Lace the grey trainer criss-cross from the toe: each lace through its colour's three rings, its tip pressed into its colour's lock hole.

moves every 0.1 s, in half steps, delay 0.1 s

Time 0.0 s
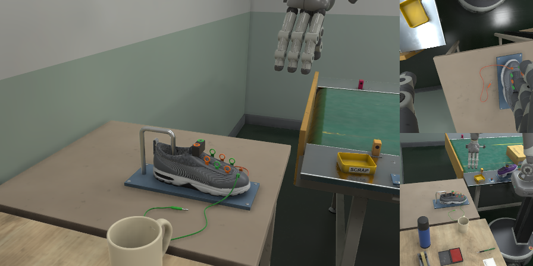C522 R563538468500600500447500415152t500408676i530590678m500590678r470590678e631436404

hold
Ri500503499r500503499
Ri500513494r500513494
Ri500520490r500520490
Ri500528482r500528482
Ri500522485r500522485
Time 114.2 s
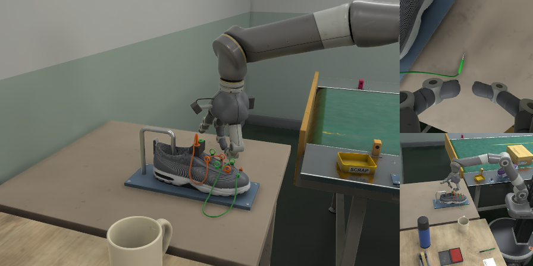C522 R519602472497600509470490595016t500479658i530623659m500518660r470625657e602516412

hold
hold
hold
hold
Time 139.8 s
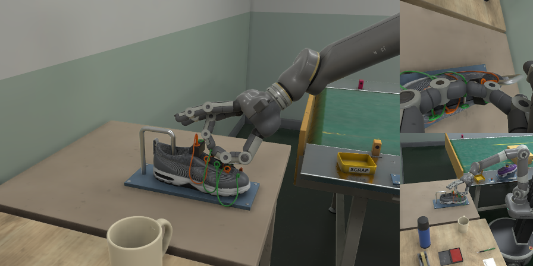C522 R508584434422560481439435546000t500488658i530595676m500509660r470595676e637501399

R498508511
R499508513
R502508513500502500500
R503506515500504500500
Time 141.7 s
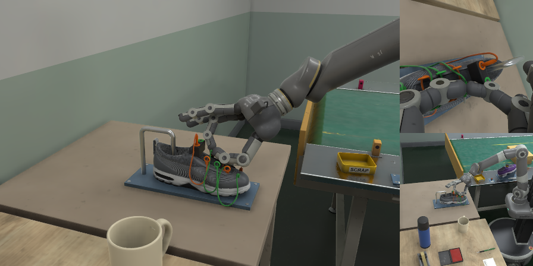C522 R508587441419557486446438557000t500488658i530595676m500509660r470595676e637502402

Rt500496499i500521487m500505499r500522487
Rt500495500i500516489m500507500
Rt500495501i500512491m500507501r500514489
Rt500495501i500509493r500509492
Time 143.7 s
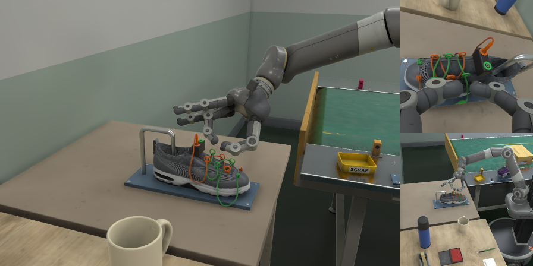C522 R512589448444558440417468546008t500483658i530625657m500515660r470624657e626519436

R502510503494494499500
hold
hold
hold
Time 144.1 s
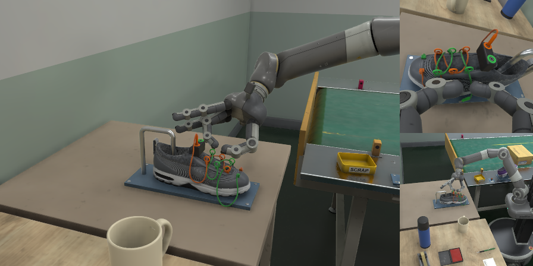C522 R513590449447556436415471544008t500483658i530625657m500515660r470624657e625521438

hold
hold
hold
hold
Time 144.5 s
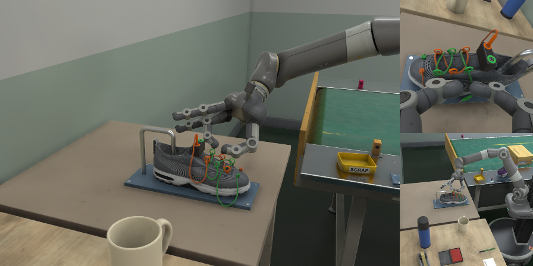C522 R513590449447556436415471544008t500483658i530625657m500515660r470624657e625521438

hold
hold
hold
hold
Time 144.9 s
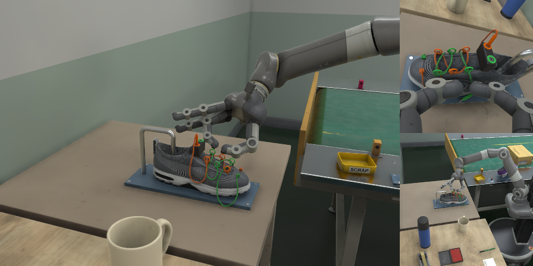C522 R513590449447556436415471544008t500483658i530625657m500515660r470624657e625521438

hold
R493502497t500498500m500502500
R488506496
R485508493
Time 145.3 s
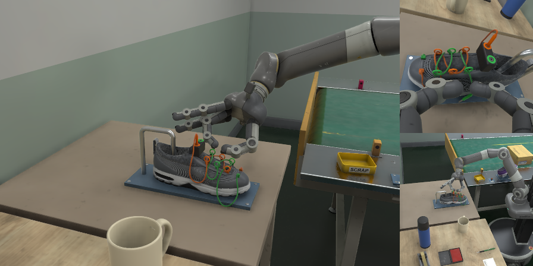C522 R512591449447556436415471544009t500483658i530625657m500515660r470624657e625521438

R485508493500502500500
R487508492
R490508492
R493506493
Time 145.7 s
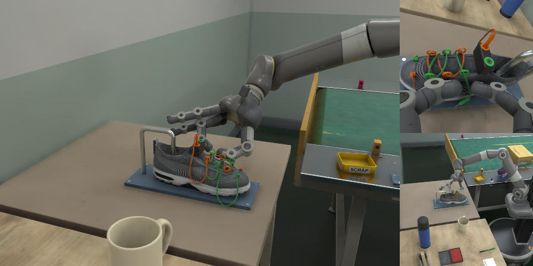C522 R509593447447556436416471545012t500481658i530625657m500517660r470624657e623522439

R495506493
hold
hold
Rt500503501m500495500
Rt500504501
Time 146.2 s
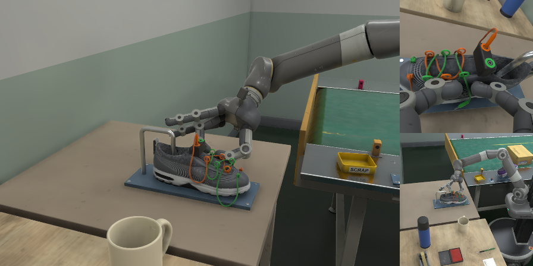C522 R508593447447556436416471545011t500482657i530625657m500517660r470624657e623522439

Rm500495500
Rt500503501m500494499
Rt500503501m500495499
Rm500495500
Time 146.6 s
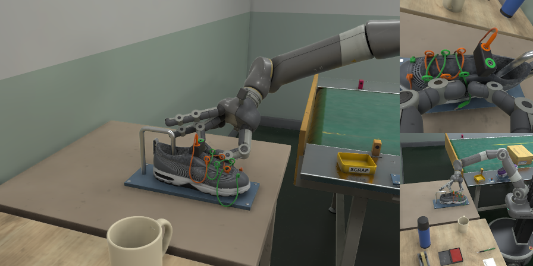C522 R508593447447556437416471545000t500487657i530625657m500510660r470624657e623522439

Rt500503501m500495500
Rt500503501m500495500
Rm500494500
Rt500501499i500499501m500495497r500499501
Rt500504497i500496504m500491494r500496504
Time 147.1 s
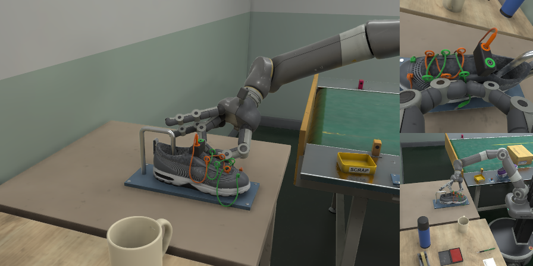C522 R508593447447556437416471545000t500489658i530625657m500508662r470624657e623522439

R498502497t500506496i500491507m500488492r500493506
R501498504i500491507r500492506
R505494514502502499500i500492506r500492506
R512492528505502494500i500492506r500492506
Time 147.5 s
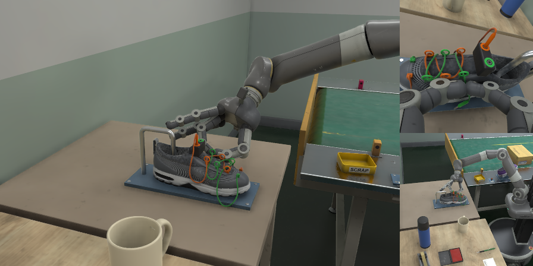C522 R508593448447557437416471545000t500489658i530616664m500507661r470616664e623522439

R517488539509502491500i500492505r500492505
R521486551512504486500i500492505r500492505
R526486562518506480500i500492505r500492505
R531484569523508477500i500492505r500492505
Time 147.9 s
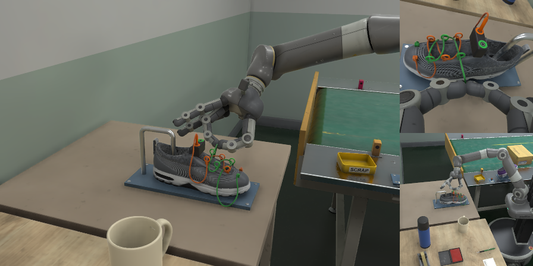C522 R513590459451567445414475545000t500489658i530606670m500507661r470607670e622521437

R533484572526508474500i500492505r500492505
R534482574528510473500i500494503r500491504
R533484572529510472500r500493503
R533486568531510471500r500495502
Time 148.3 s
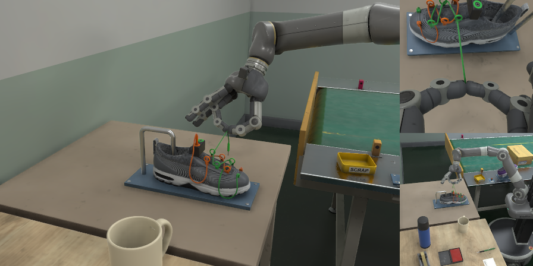C522 R521587476463585463414483547000t500489658i530598675m500507661r470596675e619520434

R529488563531510471500i500498501
R521496551529510475500i500497501
R512504538527510479500
R499516516523508481500
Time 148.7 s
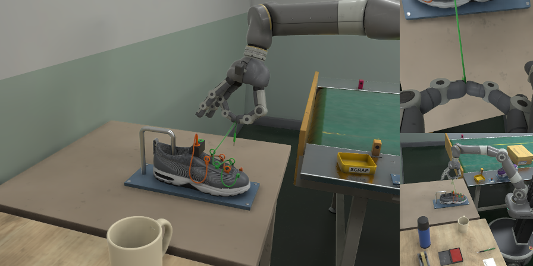C522 R526586488478596485415489551000t500489658i530595676m500507661r470595676e614520431

R487526495520506486500
R475538478516506489500
R470542467511504492500
R465544464510502493500
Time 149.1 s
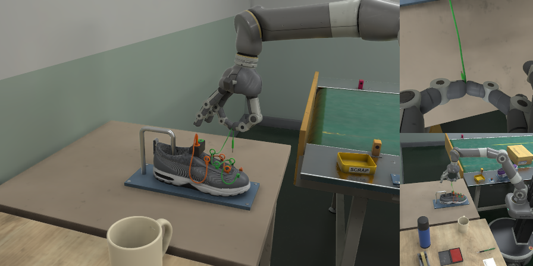C522 R522594485486599497416490554000t500489658i530595676m500507661r470595676e610519426

R464542462508502494500
R464540459507502495500
R463536460507502495500
R464534462505502497500
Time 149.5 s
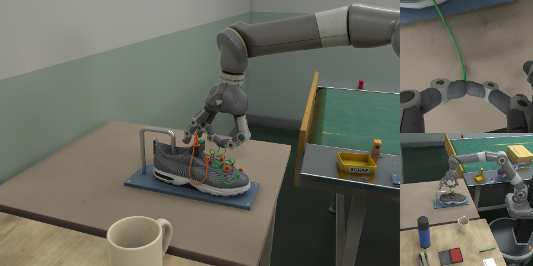C522 R514603476490600503417491555000t500489658i530595676m500507661r470595676e604520423

R468532464504502499500e484506494
R476524473504502499500
R483516480
R490510490502500499500
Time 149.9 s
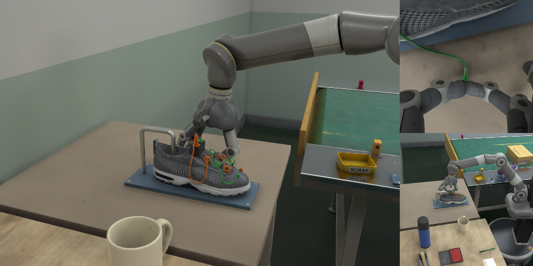C522 R508608470492599505418490556000t500489658i530595676m500507661r470595676e601522422

hold
R501498502
hold
hold
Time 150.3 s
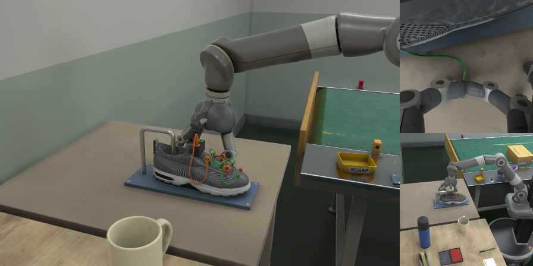C522 R508609470492600506417490556000t500489658i530595676m500507661r470595676e600522421

Rt500503498i500508496m500494495r500508496
R500498500t500496500i500517491m500504498r500517491
Rt500491500i500522487m500510499r500523487
R500496500t500490500i500520487m500511499r500517489
R503494505t500493501i500515489r500514489
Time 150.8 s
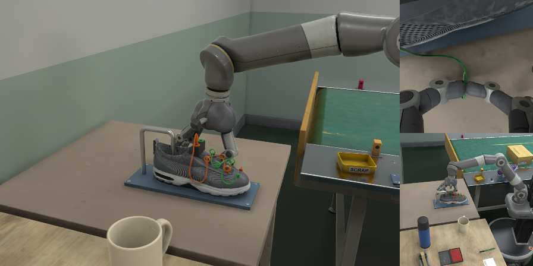C522 R508608470492600506417490556005t500484657i530613667m500513660r470614666e600522421

R509490509i500509492r500506495
R514486517500502500500t500499500r500505496
R519484523500504500500i500503497r500505496
R525482529500506500500i500503497r500504496
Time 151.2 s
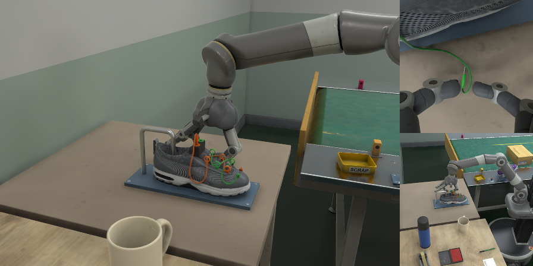C522 R510606472492599506418490556016t500479658i530620661m500519660r470621661e602521422

R530480533500506500500i500503497
R531482534500506500500i500503497r500504497
R527486532500506500500i500503497r500503497
R520490525i500503497r500504496
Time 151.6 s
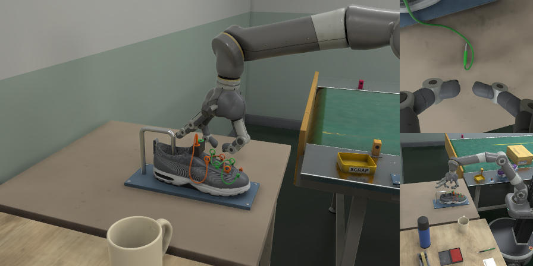C522 R517602480492599506421490560016t500479657i530619662m500519660r470622659e605520423

R515490519500504500500r500502498
R510494510i500503497r500501499
Ri500503497
Ri500503497
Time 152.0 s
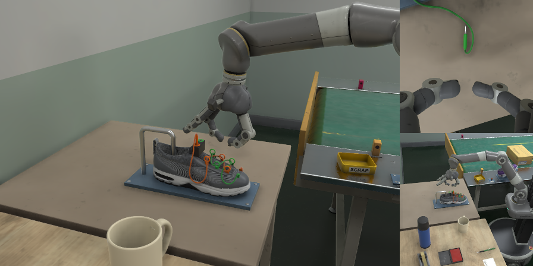C522 R519600483492599506422490562016t500479658i530617663m500519660r470625657e606520423

Ri500504496
hold
Ri500506495
hold
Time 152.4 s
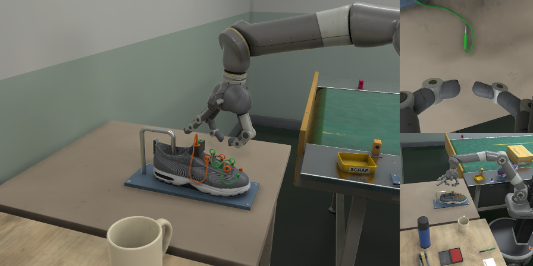C522 R519600483492599507422490562016t500479658i530615665m500519660r470625657e606520423

hold
Ri500505496
Ri500505496
Ri500505496
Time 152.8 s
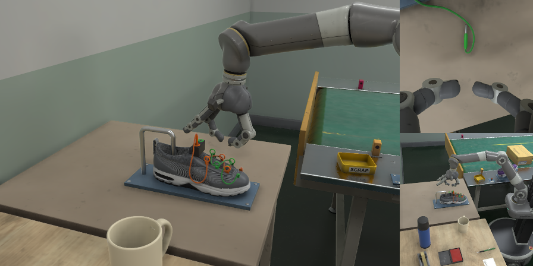C522 R519600483492599507422490562016t500479658i530619662m500519660r470625657e606520423

Ri500505496
hold
hold
hold
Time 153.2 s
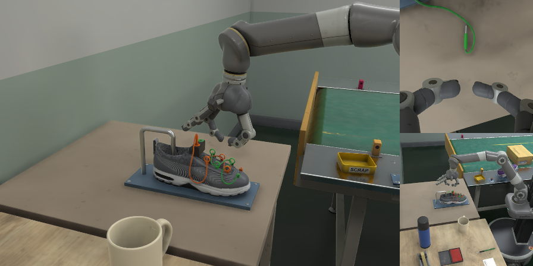C522 R519600483492599507422490562016t500479658i530623658m500519660r470625657e606520423

Ri500502498
hold
hold
Ri500503497
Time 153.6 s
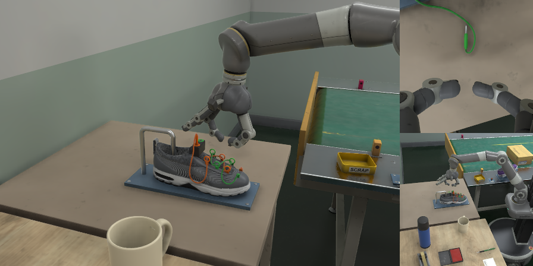C522 R519600483492599507422490562016t500479658i530623659m500519660r470625657e606520423

hold
hold
hold
hold
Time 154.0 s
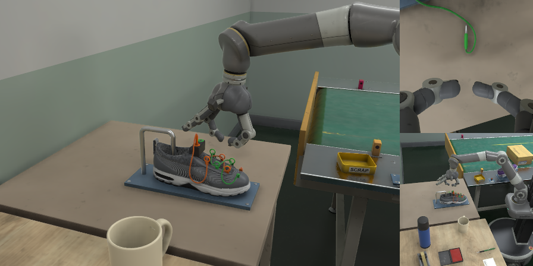C522 R519600483492599507422490562016t500479658i530623659m500519660r470625657e606520423

hold
hold
hold
hold
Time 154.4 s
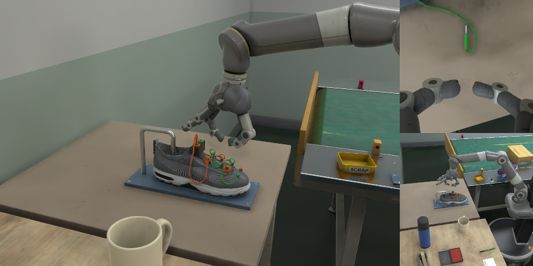C522 R519600483492599507422490562016t500479658i530623659m500519660r470625657e606520423

hold
hold
hold
hold
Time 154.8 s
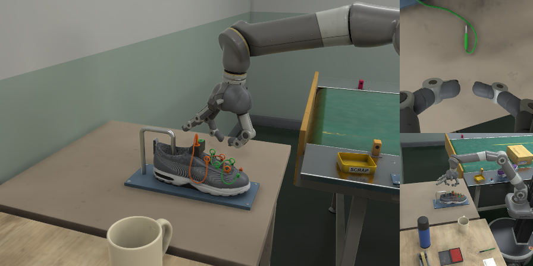C522 R519600483492599507422490562016t500479658i530623659m500519660r470625657e606520423

hold
hold
hold
hold
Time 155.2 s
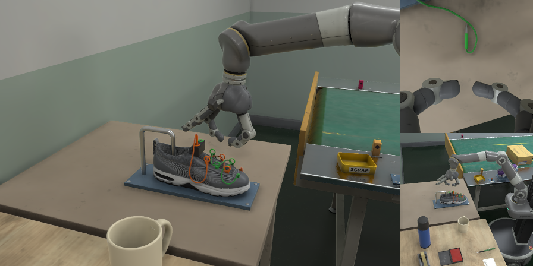C522 R519600483492599507422490562016t500479658i530623659m500519660r470625657e606520423

hold
hold
hold
hold
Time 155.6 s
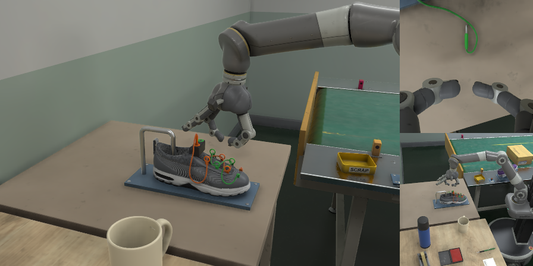C522 R519600483492599507422490562016t500479658i530623659m500519660r470625657e606520423

hold
hold
hold
hold
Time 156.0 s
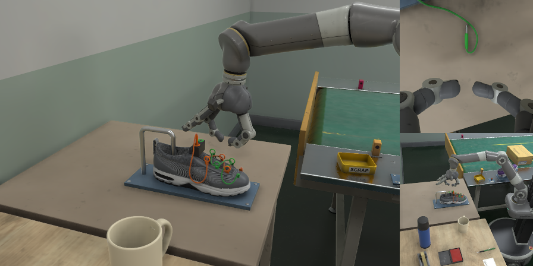C522 R519600483492599507422490562016t500479658i530623659m500519660r470625657e606520423

hold
hold
hold
hold
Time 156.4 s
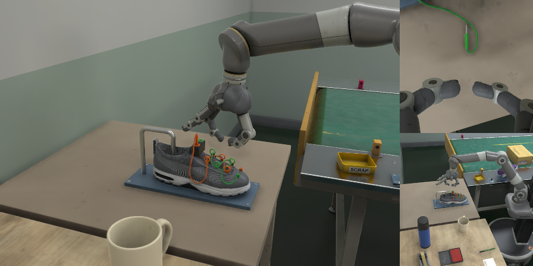C522 R519600483492599507422490562016t500479658i530623659m500519660r470625657e606520423

hold
hold
hold
hold
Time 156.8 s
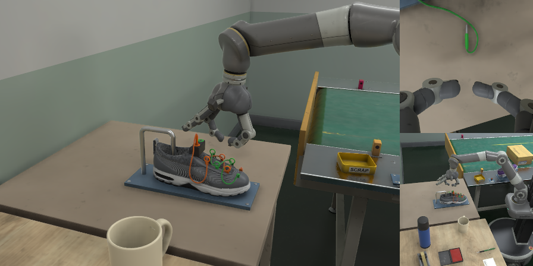C522 R519600483492599507422490562016t500479658i530623659m500519660r470625657e606520423

hold
hold
hold
hold
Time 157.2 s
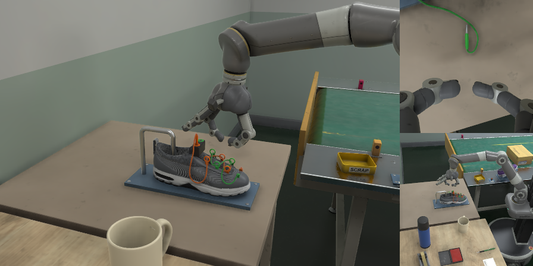C522 R519600483492599507422490562016t500479658i530623659m500519660r470625657e606520423

hold
hold
hold
hold
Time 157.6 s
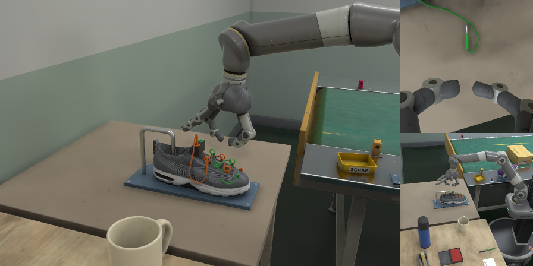C522 R519600483492599507422490562016t500479658i530623659m500519660r470625657e606520423

hold
hold
hold
hold
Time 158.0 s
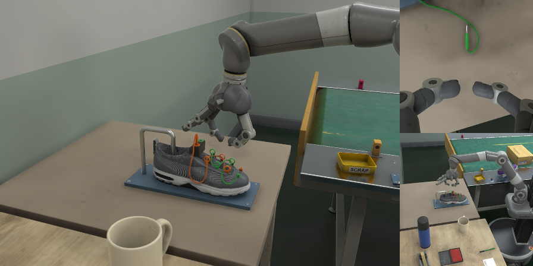C522 R519600483492599507422490562016t500479658i530623659m500519660r470625657e606520423

hold
hold
hold
hold
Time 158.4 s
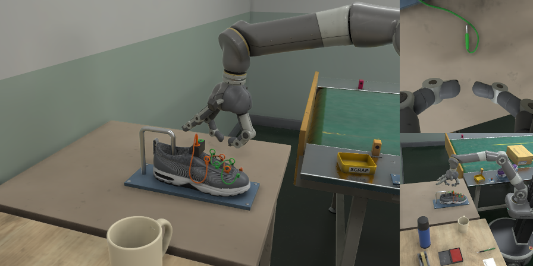C522 R519600483492599507422490562016t500479658i530623659m500519660r470625657e606520423

hold
R498500497497516500500
R495500493496534501500
R493500490494550499500
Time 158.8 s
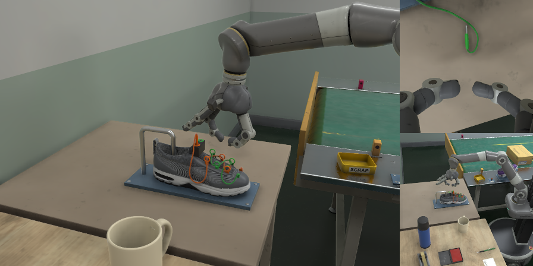C522 R519600483493600506425490566016t500479658i530623659m500519660r470625657e606520423

R494500487494564499500
R490502485494574499500
R490500485493582497500
R490500485493586497500
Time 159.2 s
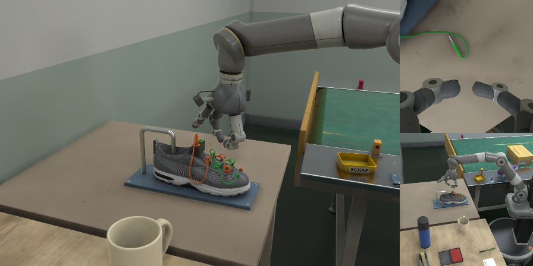C522 R517600480496600504470495595016t500479658i530623659m500519660r470625657e600522421

R489500484496586498500
R490500482496584498500
R489500484498584497500
R490502485498586497500
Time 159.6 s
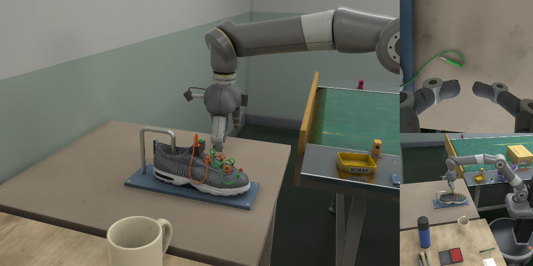C522 R515600476500600502535498594016t500479658i530623659m500519660r470625657e595524418

R490500482498586497500e481510494
R491500484499584496500
R490500485501584494500
R489500484500586493500
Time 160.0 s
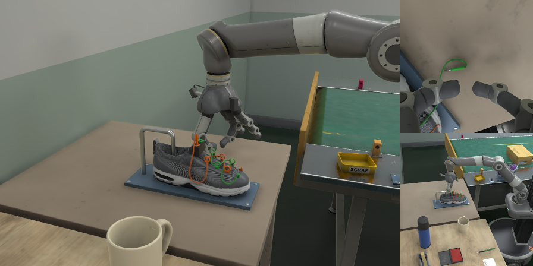C522 R513601472504600500585497553016t500479658i530623659m500519660r470625657e590526415

R489500484503584493500
R490502485503578493500
R492500486503568493500
R494500492504554495500
